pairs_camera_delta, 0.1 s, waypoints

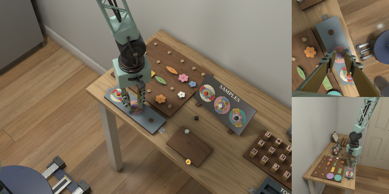R -46 25 1384, 1 58 81, -95 25 -17, 33. Base. Camera 1185, -1 -58 -81

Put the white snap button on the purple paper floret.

position x=+1 y=-7 z=-11 | base forward=+0 left=+0 turn_left=+0.0
